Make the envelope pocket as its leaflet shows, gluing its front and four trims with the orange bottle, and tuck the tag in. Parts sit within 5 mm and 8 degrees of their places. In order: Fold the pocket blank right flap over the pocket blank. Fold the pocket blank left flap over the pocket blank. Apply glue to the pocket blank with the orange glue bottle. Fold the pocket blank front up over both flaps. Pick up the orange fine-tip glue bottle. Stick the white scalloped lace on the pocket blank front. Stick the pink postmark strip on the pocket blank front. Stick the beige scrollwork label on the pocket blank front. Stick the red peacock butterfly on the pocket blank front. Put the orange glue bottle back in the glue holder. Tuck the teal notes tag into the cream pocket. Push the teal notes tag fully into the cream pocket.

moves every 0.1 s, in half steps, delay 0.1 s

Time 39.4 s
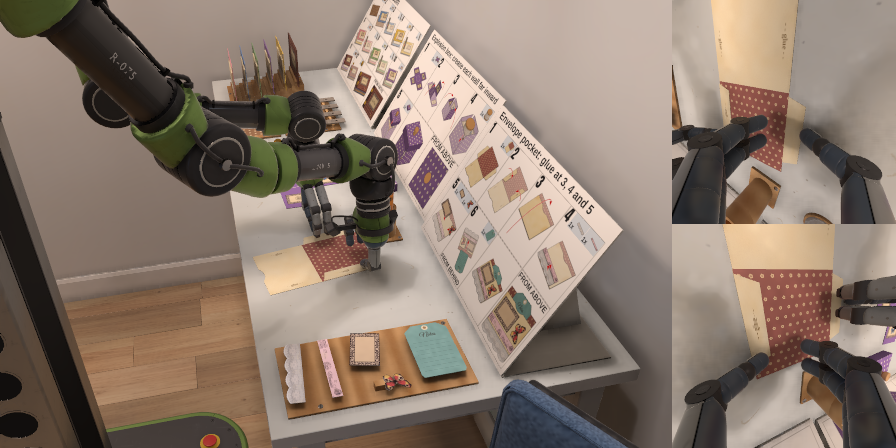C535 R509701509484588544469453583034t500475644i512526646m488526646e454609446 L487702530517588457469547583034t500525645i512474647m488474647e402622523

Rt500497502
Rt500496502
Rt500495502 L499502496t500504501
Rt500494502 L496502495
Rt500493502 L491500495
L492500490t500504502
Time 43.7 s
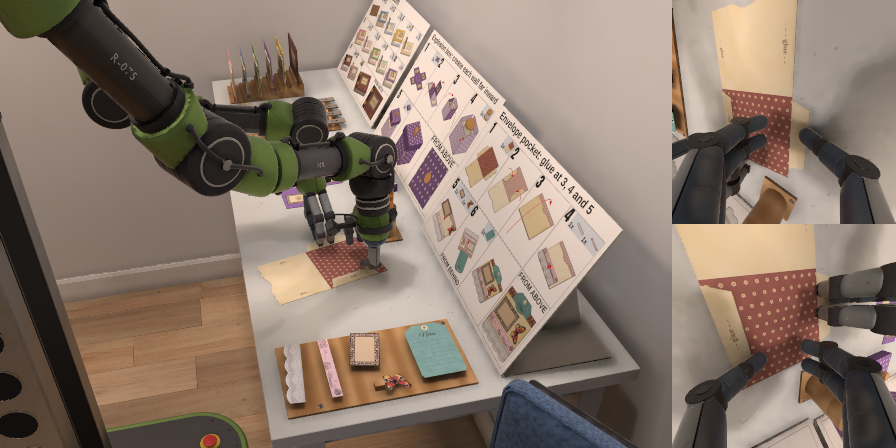C535 R508700511484588544469453583039t500470646i512526646m488526646e453610446 L489701523517588456468547582036t500527646i512474647m488474647e402622522

R491458495 L494456507
R494450485502498499500t500501499 L494450511t500500499
R497462486t500504499 L493462509t500497499
R499480492
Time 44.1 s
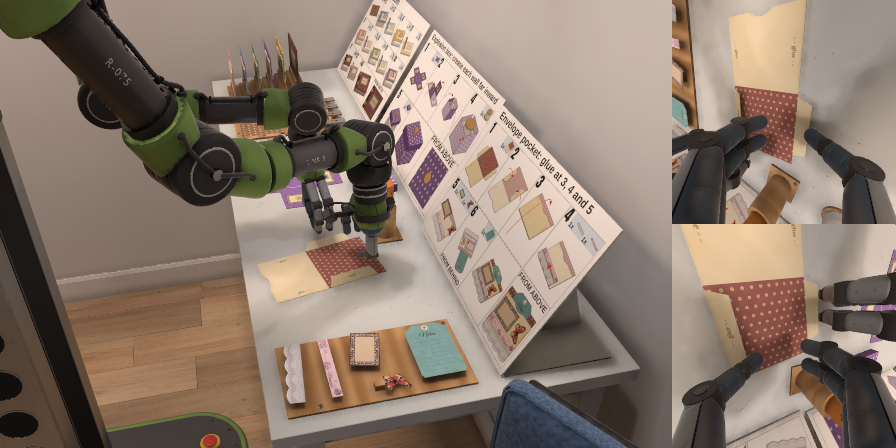C535 R507693509484588544468453582039t500470646i512526646m488526646e450612442 L488693525517588457468547582039t500530646i512474647m488474647e399622522

Lt500498500
hold
Rt500501500 Lt500499500
R500500496
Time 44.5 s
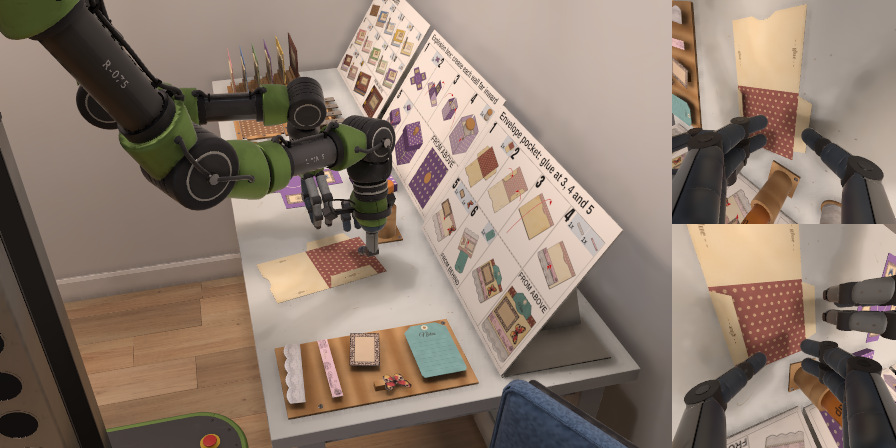C535 R508692509484588544468453582037t500472646i512526646m488526646e450612442 L488692525517588456468547582037t500528646i512474647m488474647e399622522

R512502482498496501500 L502502499500496500500
R523504471499492503500 L504506499500492500500
R522504474499492503500
hold
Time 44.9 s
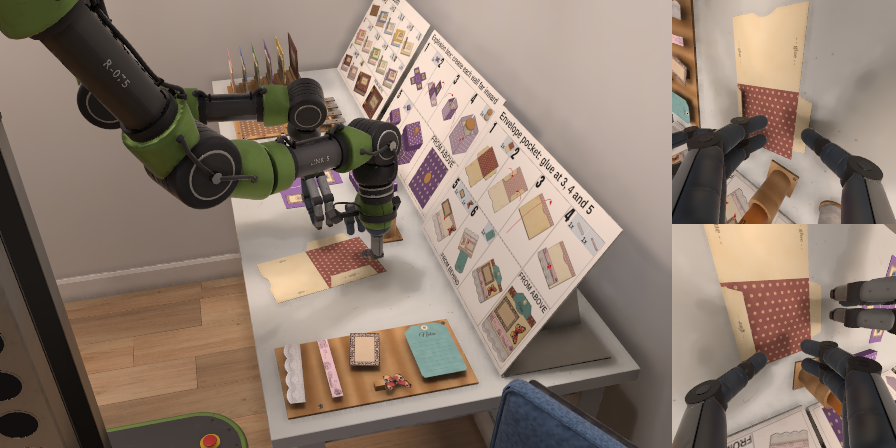C535 R511693506481588543466453581036t500473646i512526646m488526646e452611442 L489693525518588457465547581037t500528646i512474647m488474647e400622522

R502500495
hold
hold
R497518499 L497518499500498500500
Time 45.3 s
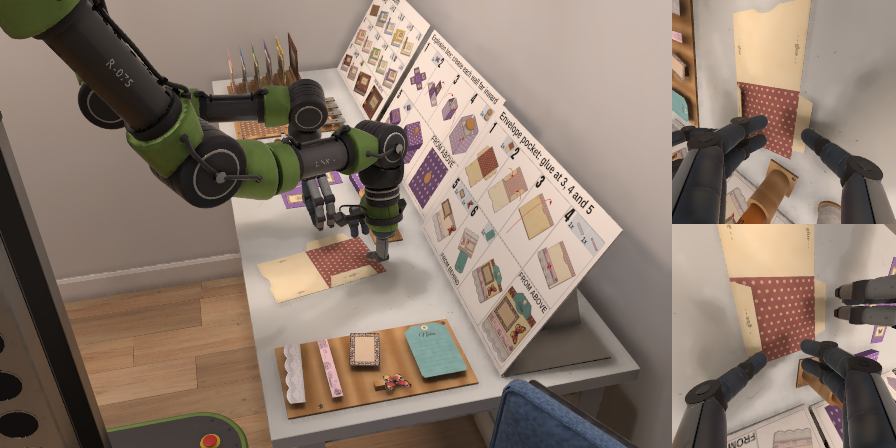C535 R511693505481588543465453581036t500473646i512526646m488526646e452611442 L489693525519588457465547581037t500528646i512474647m488474647e400622522

R497536499501500497500 L500536500
R497542499 L500542500
R499534498 L500534500
R500526500 L497524499
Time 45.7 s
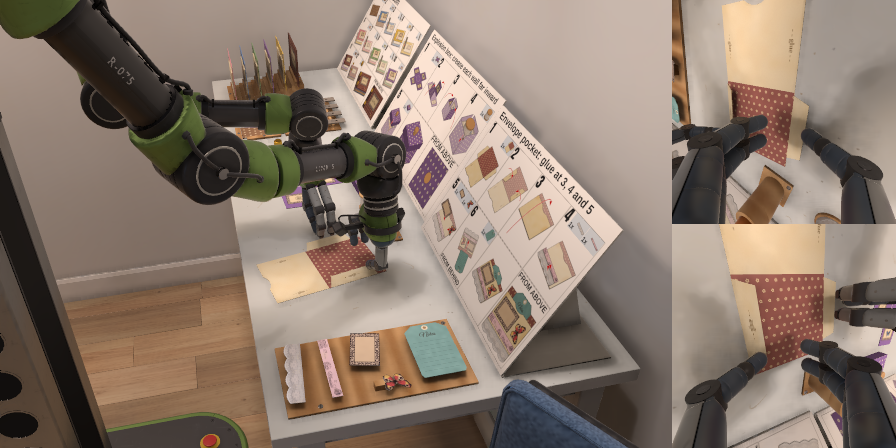C535 R511699505481588543465453581036t500473646i512526646m488526646e454610443 L489700525519588457464547581037t500528646i512474647m488474647e401622522

R497520499 L497520499
R497514499 L497512499
hold
Rt500497501
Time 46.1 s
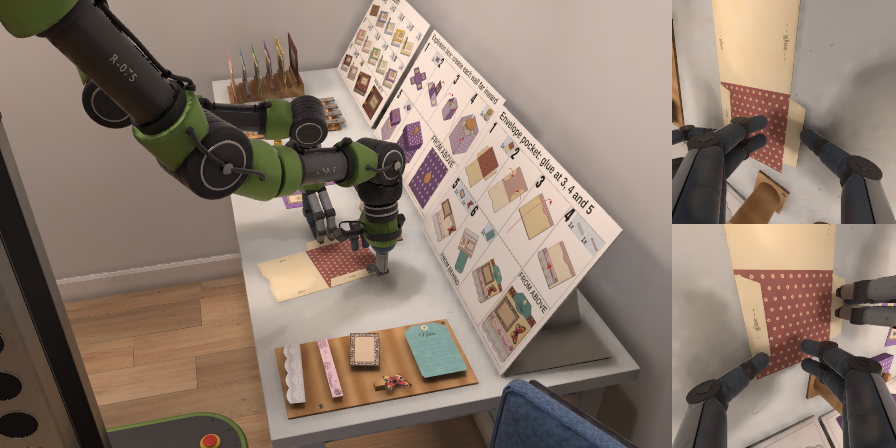C535 R511701505482588543464453581033t500476644i512526646m488526646e455609444 L489702525519588457464547581035t500526645i512474647m488474647e402622522

Rt500495501
Lt500503501
Rt500493502 L499504496
Rt500492502 L501502491
L503500486t500504501
Rt500491502 L504498483t500504501
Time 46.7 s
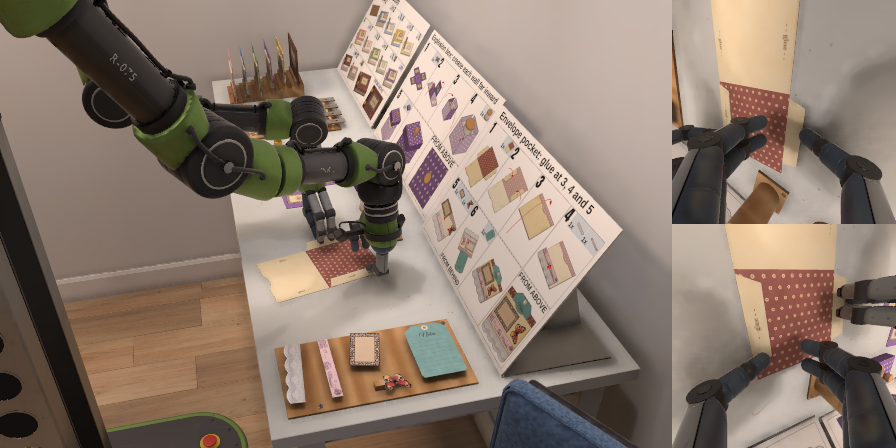C535 R511701505482589543464454581033t500476644i512526646m488526646e455609444 L489702525519589458464546581035t500526645i512474647m488474647e402622522

Rt500491503 L505500481t500504501
Rt500490503
Rt500489503
L501500493
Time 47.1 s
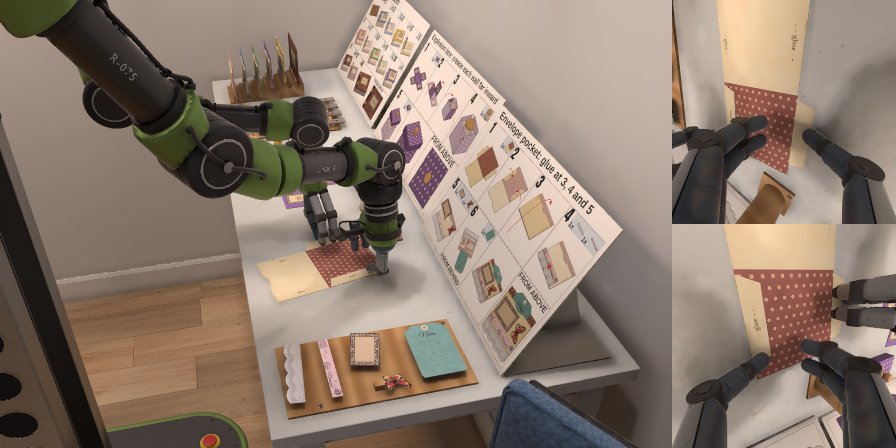C535 R511701506482589543464454581034t500475645i512526646m488526646e455609444 L490701523519589458464546581039t500530646i512474647m488474647e403622522

L501496493t500499500
Rt500489502 L501492493
Rt500488503 L501488491t500497500
L502484488
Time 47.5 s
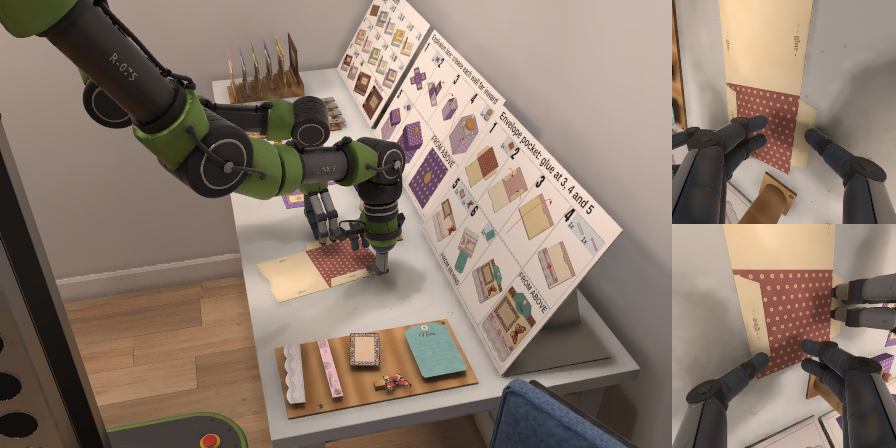C535 R511701506482589543465454581034t500475645i512526646m488526646e455609444 L490700522519589458464546581041t500532646i512474647m488474647e403622522

Rt500487503 L505482485t500495500
L507484480t500493499
Rt500487502 L509488475t500492499
L512494470t500491498
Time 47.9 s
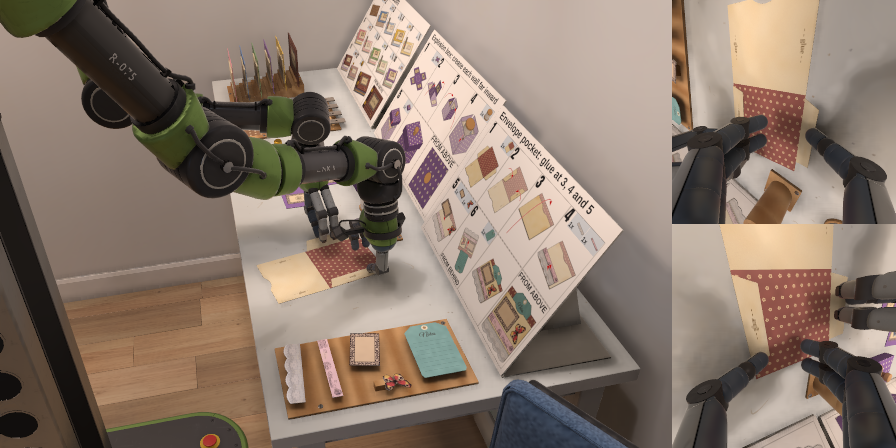C535 R511701506482589543464454581035t500474646i512526646m488526646e455609444 L490697521519589458464546581042t500533647i512474647m488474647e403622522

L514502466t500490498
L513512469t500490499
L510518477t500496500
L503516492t500499500
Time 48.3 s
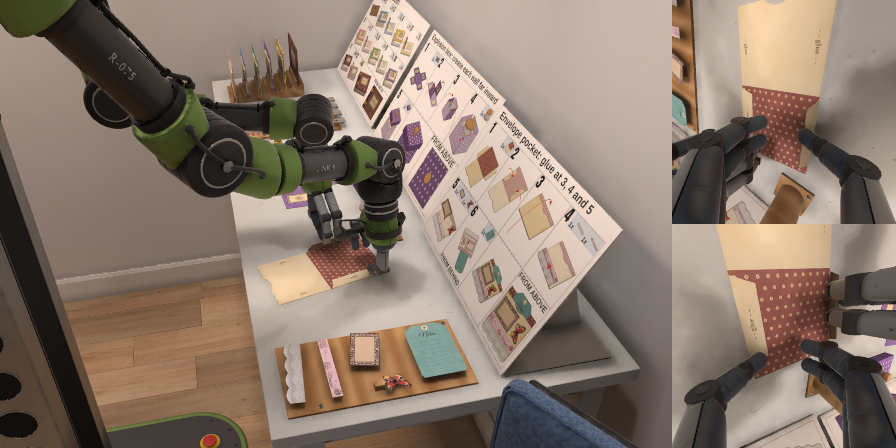C535 R512701506482589543464454581036t500473645i512526646m488526646e455609444 L493698516519589458464546581031t500523645i512474647m488474647e405621522

L497512503t500501500
L492510512t500502500
Rt500487502 L491508514t500503501
L494510511t500504501
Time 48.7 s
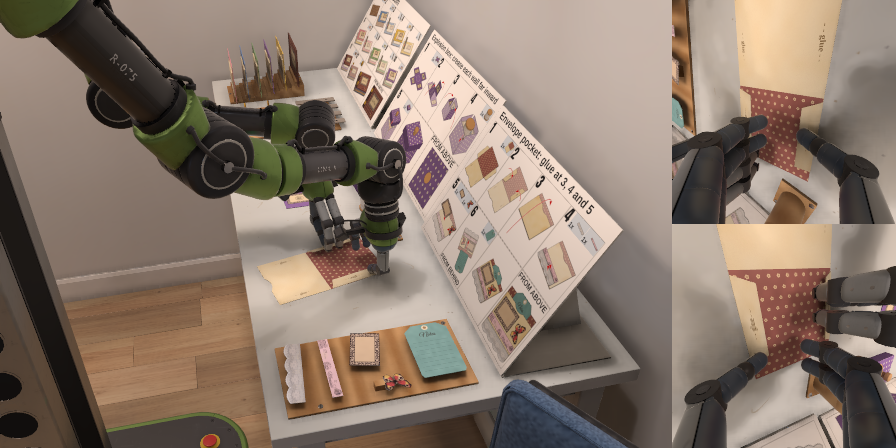C535 R512701506482589543464454581036t500473645i512526646m488526646e455609444 L492700516519588457464547581032t500523645i512474647m488474647e404621522

L498514505t500504501
L498518501t500504501
L500518500t500505501
L499516498t500507501
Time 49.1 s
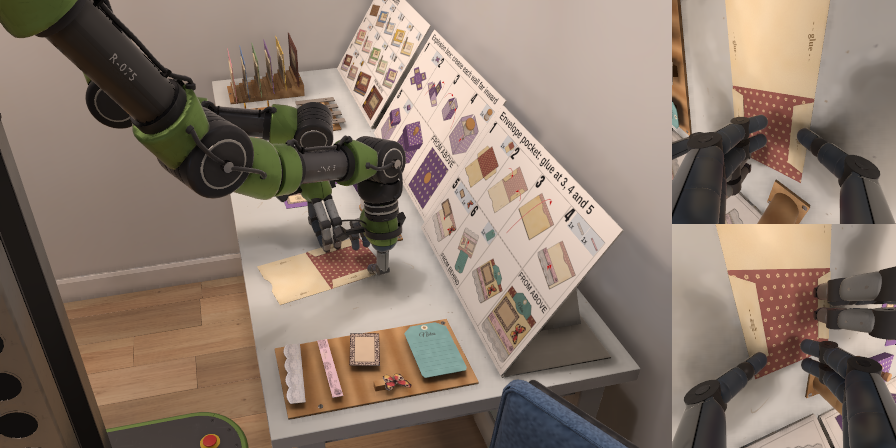C535 R512701506482589543464454581037t500472645i512526646m488526646e455609444 L492702518519588457464547581031t500522644i512474647m488474647e405621522

Lt500509502
Rt500488503 L500512496t500512503
Rt500489503 Lt500513504
L499512498t500515504
L500512500t500516504
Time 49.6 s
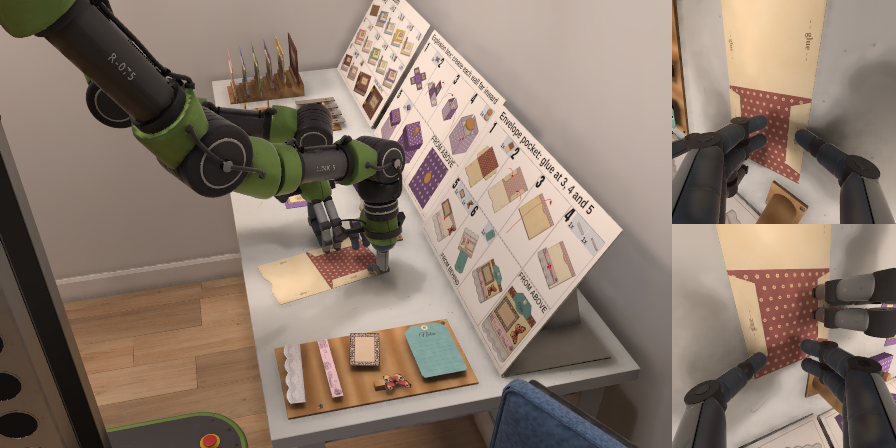C535 R512701506482589543464454581037t500472646i512526646m488526646e455609444 L492702518519589458464546581030t500521643i512474647m488474647e405621522

L500506500t500517504
R493512499 L499500498t500519505
R492506501 L499496498t500520505
R490498506 L499492498t500520504
R490486506t500489501 L498484501
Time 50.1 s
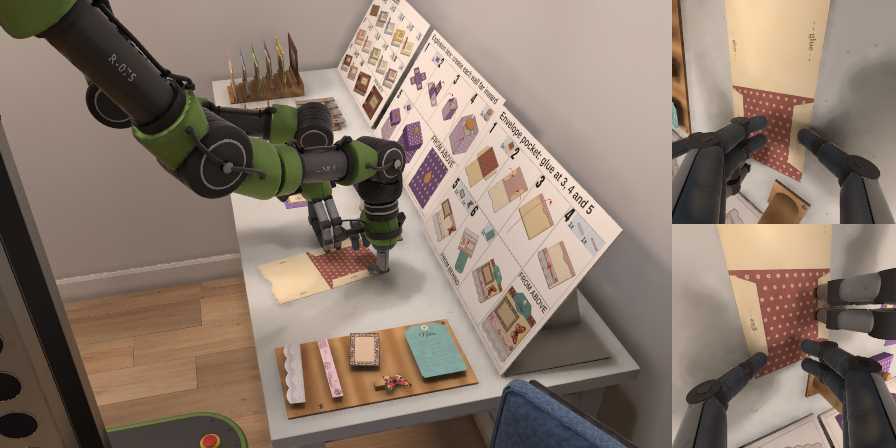C535 R512700506482589543464454581037t500472646i512526646m488526646e455609444 L492701517519588457464547581034t500525646i512474647m488474647e405622522

R491476504 L496474501t500517502
R495462493t500494500 L494458507t500506500
R500452485t500504499 L491450510t500496499
R502460484t500509498 L493460509t500488498
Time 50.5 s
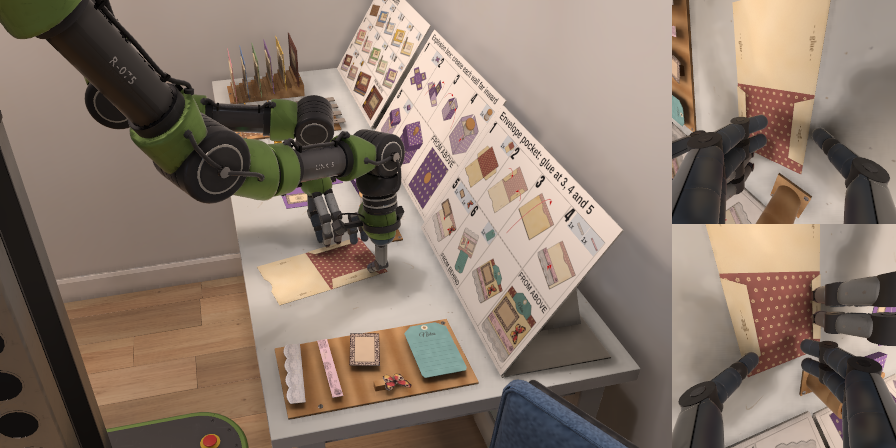C535 R511696506482588543465453581046t500463647i512526646m488526646e452612442 L492696519519588457464547581049t500540648i512474647m488474647e402622522

Rt500509498 Lt500489498
hold
hold
Rt500501500
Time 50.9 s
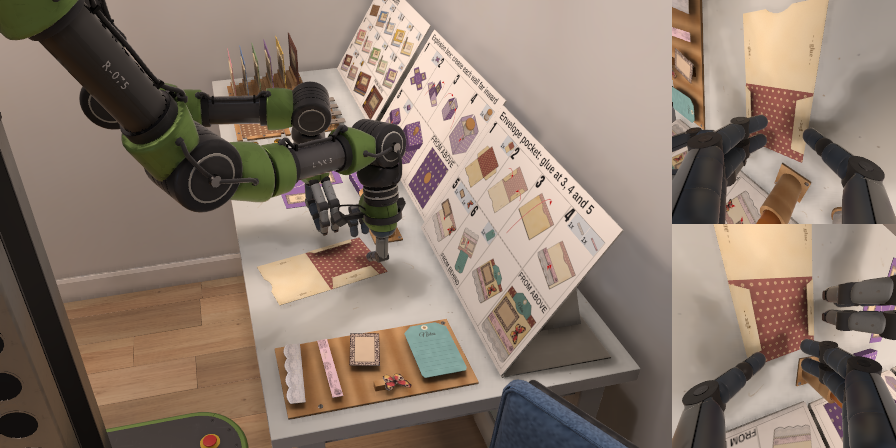C535 R511692505482588543465453581037t500472645i512526646m488526646e451612441 L491692519519588457464547581037t500528646i512474647m488474647e402622522

Lt500499500
hold
R500486483 L507476501504502500500
R506462457 L525436509512508504500
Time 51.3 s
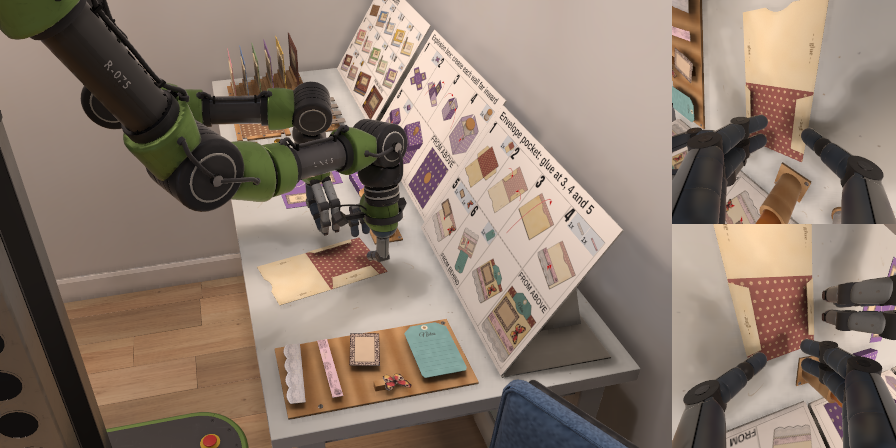C535 R511692505482588543465453581037t500472645i512526646m488526646e451612440 L491692520519588457464547581036t500527646i512474647m488474647e402622522

R513458430 L548400517521514504500
R516482412 L563386522529518508500
R516506421 L575392526534522510500
R508512449 L588402532539524510500
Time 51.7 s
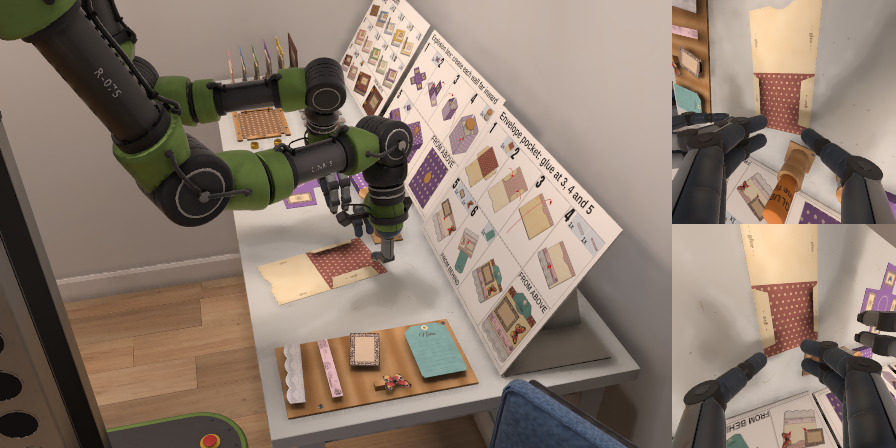C535 R514687493482588543465453581036t500472645i512526646m488526646e448615433 L499676523513594468470535589036t500527646i512474647m488474647e413620522

R503506480 L598432536544528513500
L605470542548530513500
L589496535543526511500
L554504522
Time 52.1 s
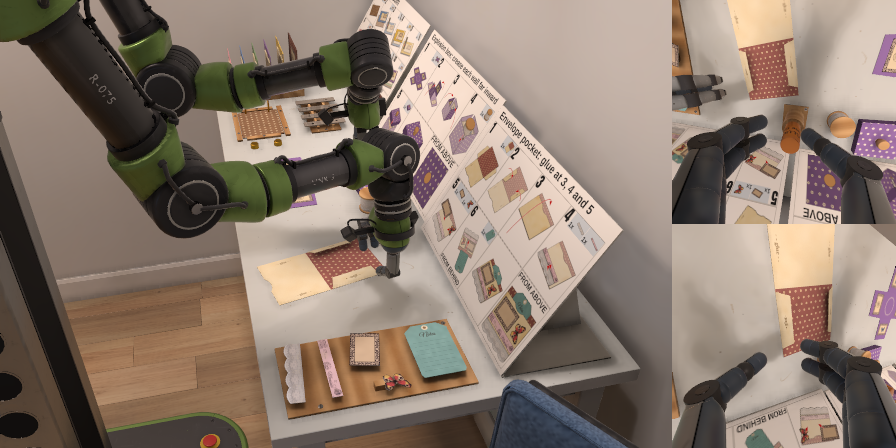C535 R515689489482588543465453581037t500472645i512526646m488526646e447616432 L517666531501600492484508598036t500527646i512474647m488474647e434614520

hold
hold
hold
hold
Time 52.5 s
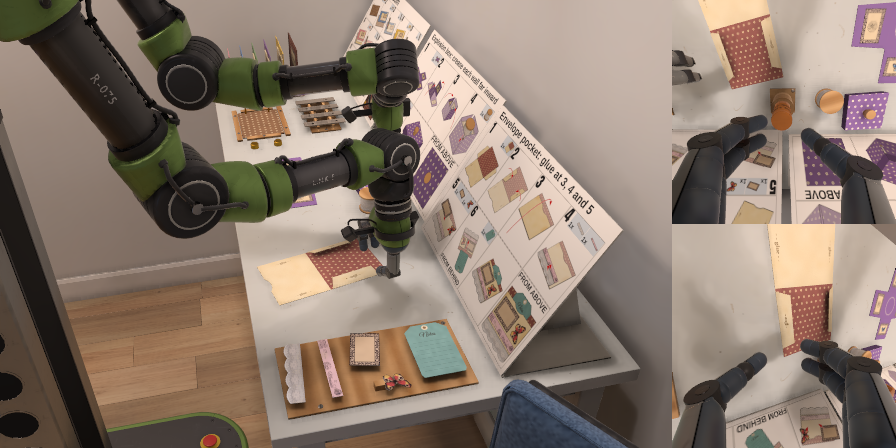C535 R515689489482588543465453581037t500472645i512526646m488526646e447616432 L521667533500600500489500599036t500527646i512474647m488474647e437612519

hold
hold
R502500499 L498502501
hold
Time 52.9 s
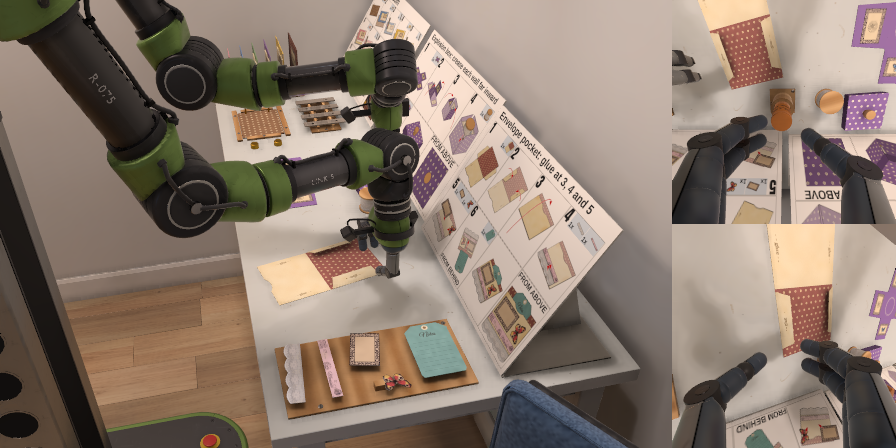C535 R515689489482588543465453581037t500472645i512526646m488526646e447616432 L521667533500600500489500599036t500527646i512474647m488474647e437612519

R500498500
hold
R498498501
hold
L499504498
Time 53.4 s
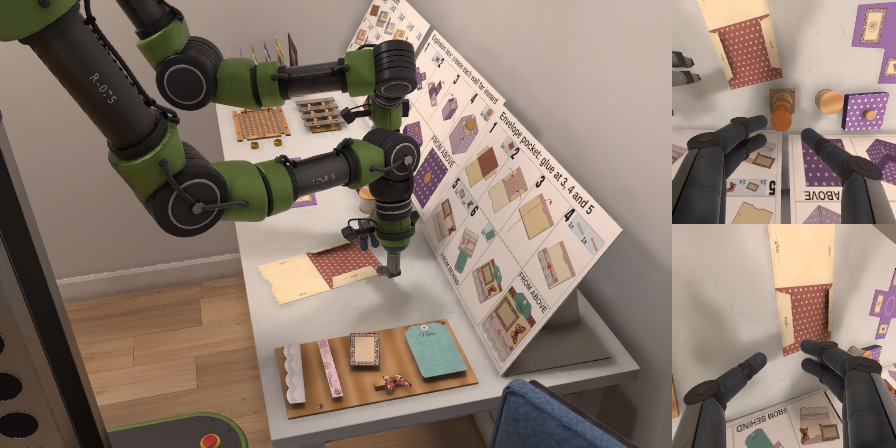C535 R515689489482588543465453581037t500472645i512526646m488526646e448616432 L521667533500600500489500599036t500527646i512474647m488474647e437613519

L500524496
L501546493
L501558493
L500558496
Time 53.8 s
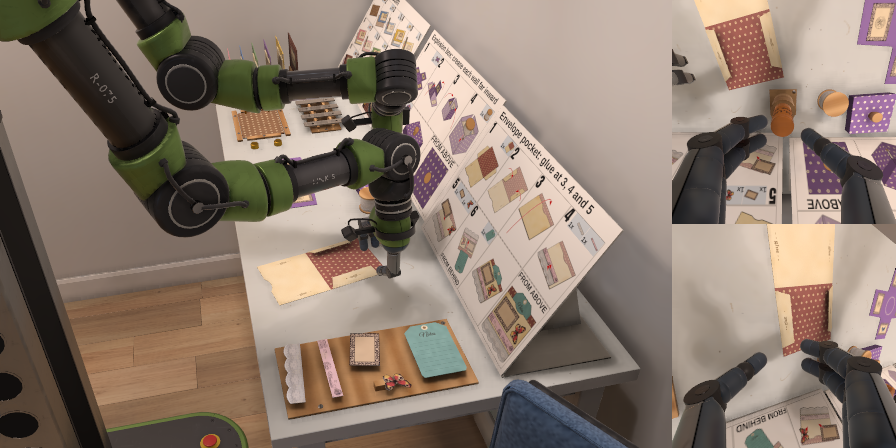C535 R515689489482588543465453581037t500472645i512526646m488526646e448616432 L522674532500600500489500599036t500527646i512474647m488474647e437612519

L499556498
L497552499
L497536499
hold
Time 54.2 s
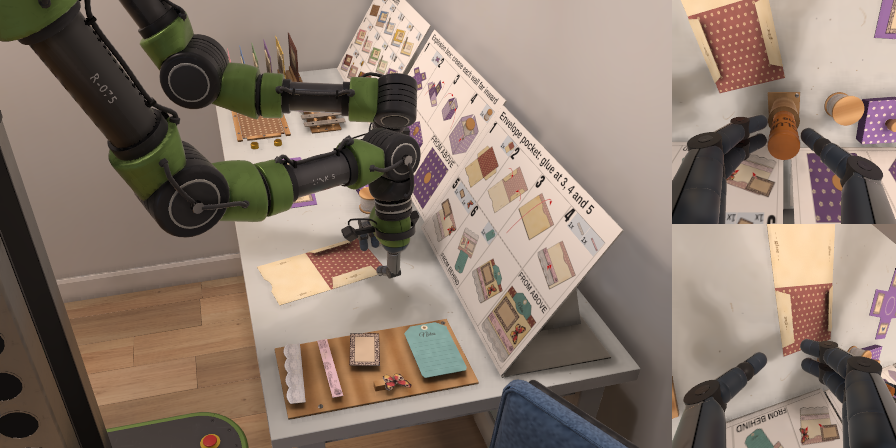C535 R515689489482588543465453581037t500472645i512526646m488526646e448616432 L522683532500600500488500599036t500527646i512474647m488474647e439611519

hold
hold
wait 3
L497496499
hold
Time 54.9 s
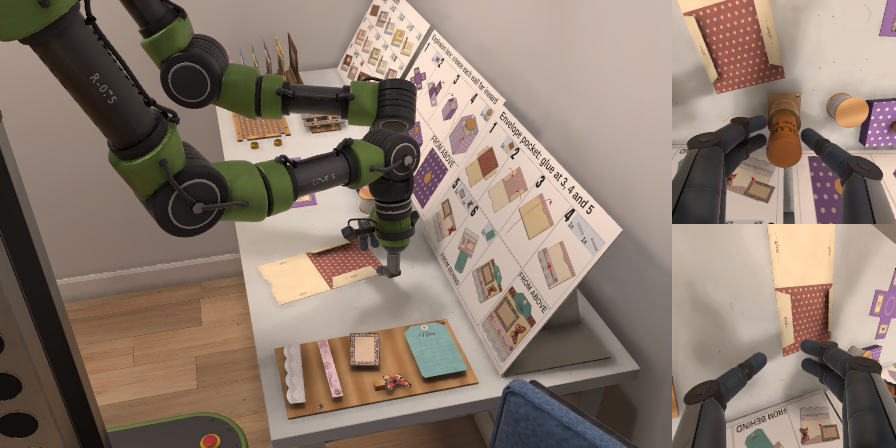C535 R515689489482588543465453581037t500472645i512526646m488526646e448616432 L522684532500600500489500599036t500527646i512474647m488474647e439611519

hold
hold
Lt500495500i500505500m500505500
Lt500494500
Lt500494500i500506500m500506500
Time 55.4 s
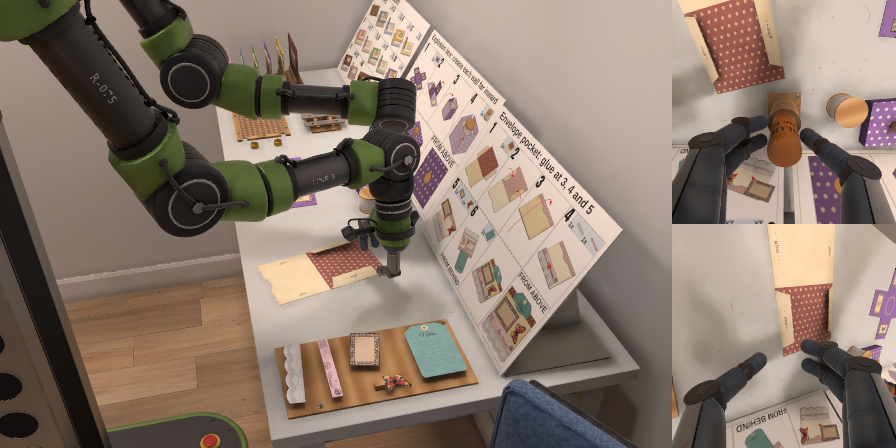C535 R515689489482588543465453581037t500472645i512526646m488526646e448616432 L522683532500600500489500599030t500524646i512477647m488477647e439612519

Lt500494500i500506500m500506500
Lt500499500i500505500m500505500
Li500506500m500501500
Lt500494498i500503499m500504499
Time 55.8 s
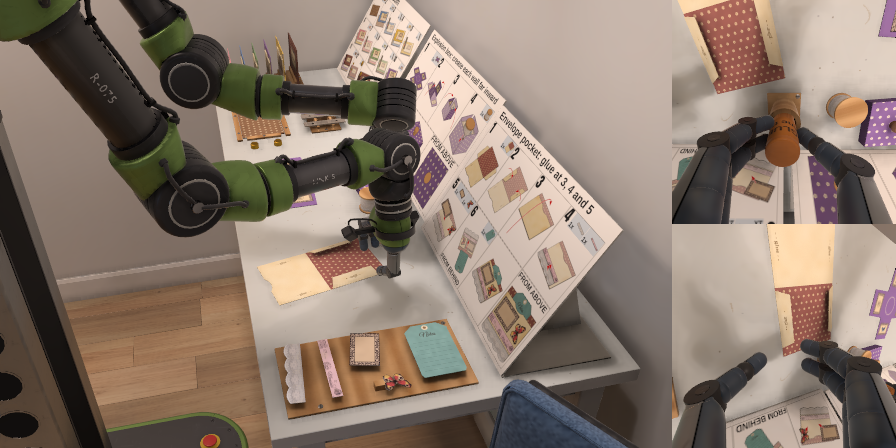C535 R515689489482588543465453581037t500472645i512526646m488526646e448616432 L522683532500600500489500599024t500522646i512482647m488481647e439612519

Lt500487495i500506497m500508497
Lt500485495i500507497m500509497
Lt500487496i500508497
Li500509497m500510496
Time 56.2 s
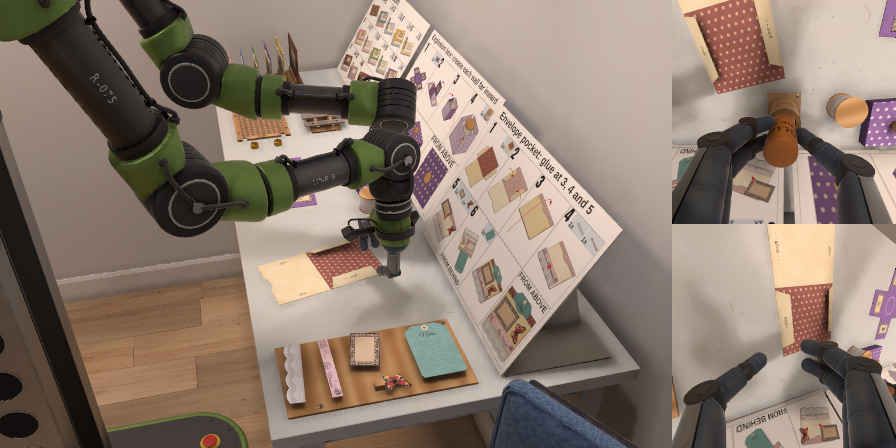C535 R515689489482588543465453581037t500472645i512526646m488526646e448616432 L522683532500600500489500599021t500519645i512482647m488481647e439612519

hold
Lt500488496
Li500510497
L497496499m500511496
L497482499t500487495i500510496
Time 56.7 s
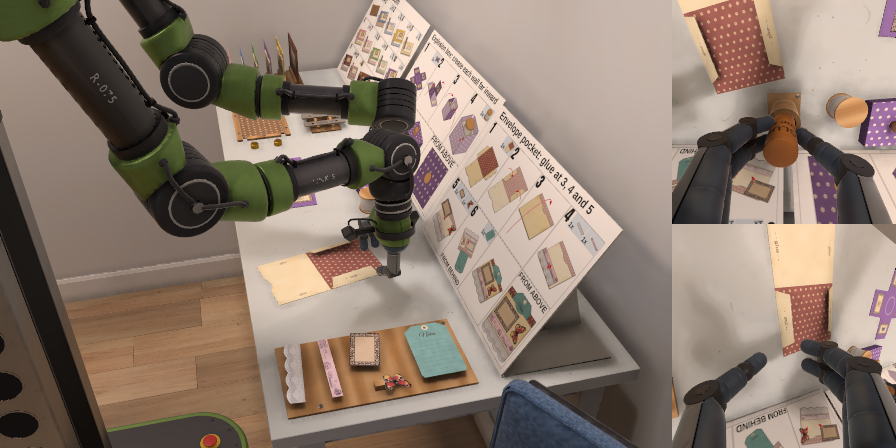C535 R515689489482588543465453581037t500472645i512526646m488526646e448616432 L522683532500600500489500599021t500519645i512482647m488481647e439612519

L497464499
L498446501t500486495i500511496m500512496
L498434501
L498424501t500485495i500512496m500513496
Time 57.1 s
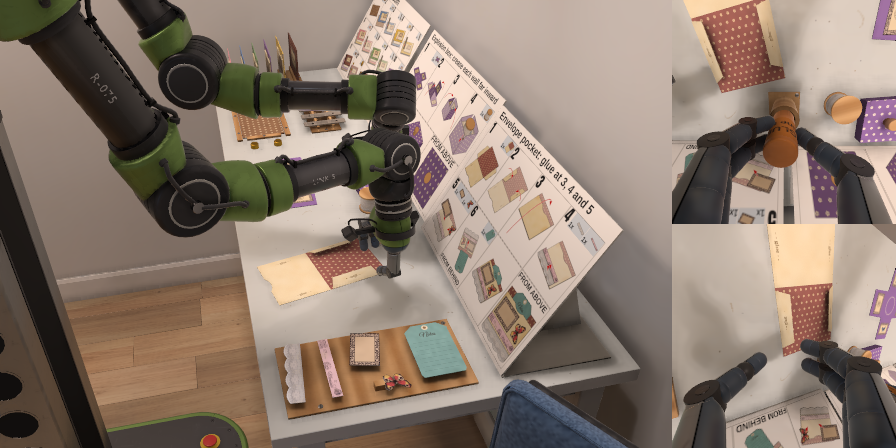C535 R515689489482588543465453581037t500472645i512526646m488526646e448616432 L522677532500600500489500599021t500519645i512482646m488481647e437612519

L497420499t500484494m500514495
L497442499
hold
hold
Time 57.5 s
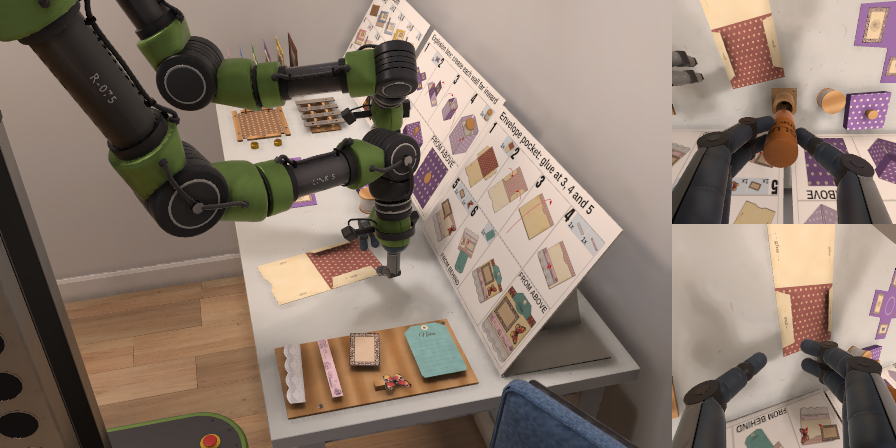C535 R515689489482588543465453581037t500472645i512526646m488526646e448616432 L521665532500600500489500599021t500519645i512482646m488481647e437612519

hold
hold
R507480458 L464496484
R516466416 L426494471
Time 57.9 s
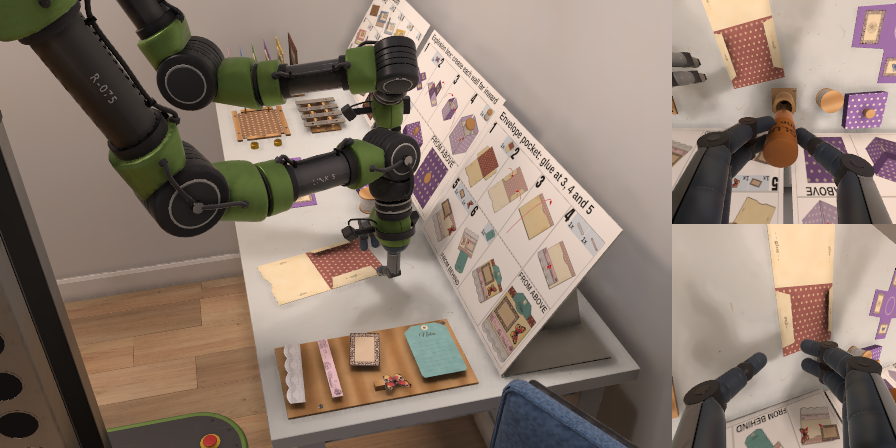C535 R515688488481588543465453581036t500473645i512526646m488526646e447616432 L521665532500600500489500599021t500519645i512482646m488481647e436613519

R523466379 L398506461497502499500
R521484369 L393518459
R522512371 L398536459
R522532383 L403546463498500501500
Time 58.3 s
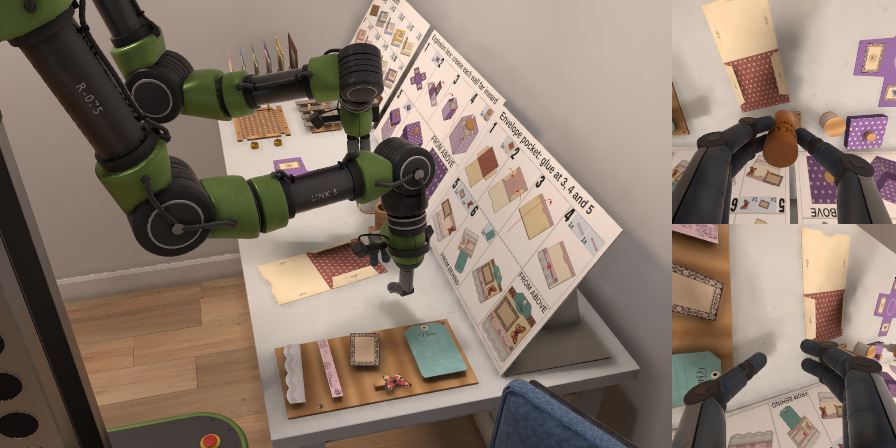C535 R520685466482588544465453581036t500473645i512526646m488526646e444618424 L503668524501600499489501599021t500519645i512482646m488481647e419619518

R516530421 L411560467
R508516460 L420564472496500500500
L445548481
L470522490
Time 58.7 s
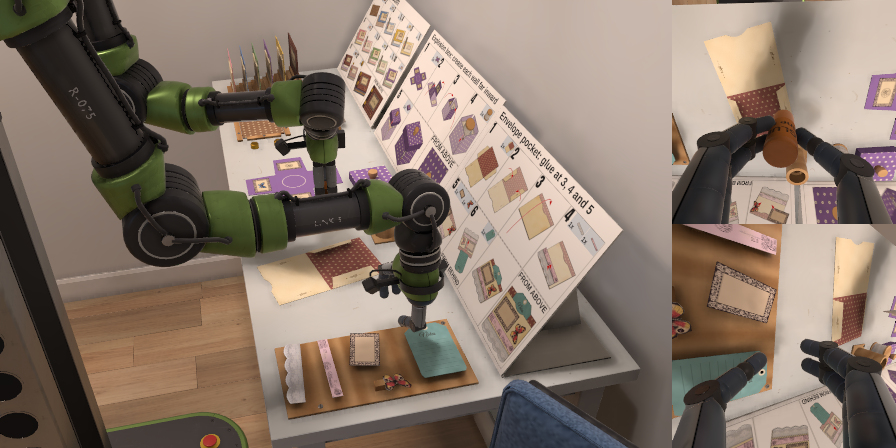C535 R522689456481588543465453581036t500473645i512526646m488526646e445618421 L489678519501600497489503599021t500519645i512482646m488481647e405621519

hold
hold
R500500500
L500502500
